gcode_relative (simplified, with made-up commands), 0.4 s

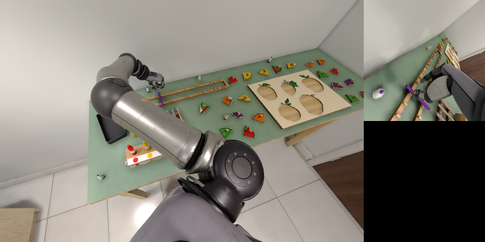R 530 -358 63, 0 0 -100, -49 -87 0, 11, tips 13 23 105, 13 56 105, 6 37 62, -8 34 55. Base. Head -48 58. Camera 97 -53 578, 35 -39 -85, -75 -66 0

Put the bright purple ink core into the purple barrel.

G91 G1 X5.7 Y-3.3 Z-30.0 A0.0 B0.0 C0.5 S7.8
M100 (thumb) -0.1 3.3 -0.5
M100 (index) 0.1 -2.7 -0.5
